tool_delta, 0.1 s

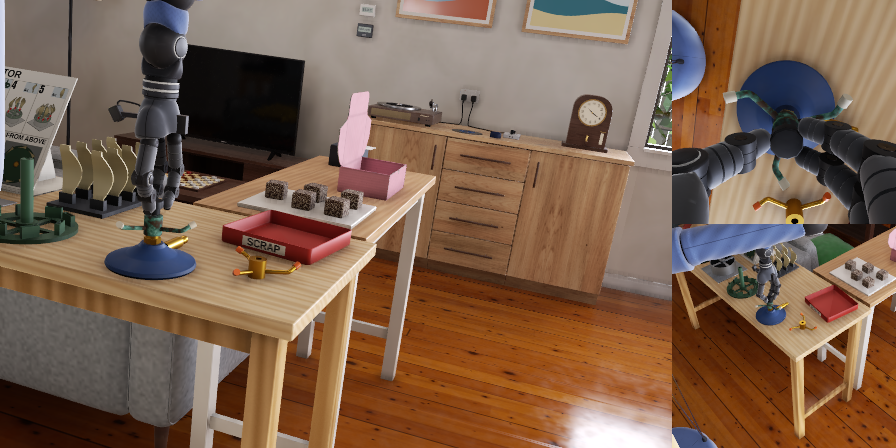R -282 308 1152, 0 100 0, 13 0 99, 23, tips 0 -23 176, 15 22 178, -15 22 178. Base. Camera 431, 3 26 96, 99 -12 0

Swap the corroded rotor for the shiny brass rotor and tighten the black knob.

R499500500500500464485t500505498i500496499m500497499 B500500500
